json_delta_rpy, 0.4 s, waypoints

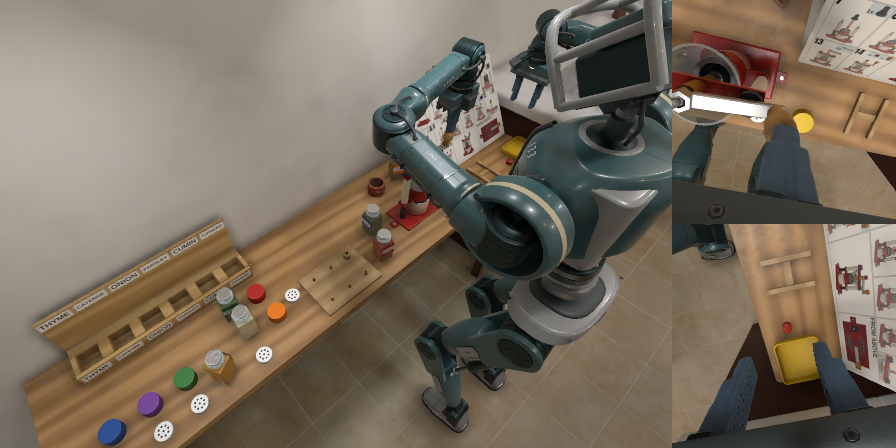R 339 -351 274, 0 0 -100, 100 -1 0, 48. L 403 -103 266, 1 0 -100, 0 -100 0, 0. Base. Camera -94 697 905, 52 -39 -76, -64 -77 -4

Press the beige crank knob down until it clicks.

{"right": {"position": {"x": -1.2, "y": -5.4, "z": 38.1}, "rotation": {"roll": 0.0, "pitch": 0.2, "yaw": 0.0}}, "left": {"position": {"x": 1.4, "y": 7.8, "z": 15.3}, "rotation": {"roll": 0.6, "pitch": 0.7, "yaw": 0.0}, "grip": 0.36}, "base": {"forward": 0.0, "left": 0.2, "turn_left": 0.0}}
